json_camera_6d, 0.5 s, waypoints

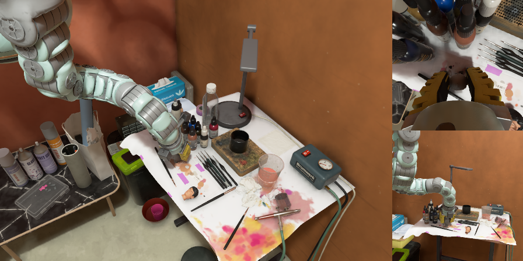R -60 70 913, 15 44 89, 91 29 -29, 30. Camera 1406, 0 -72 -69
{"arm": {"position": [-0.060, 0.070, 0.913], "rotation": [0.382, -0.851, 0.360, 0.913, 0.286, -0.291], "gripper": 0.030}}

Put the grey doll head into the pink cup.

{"arm": {"position": [-0.041, 0.048, 0.868], "rotation": [0.455, -0.825, 0.334, 0.873, 0.339, -0.350], "gripper": 0.024}}
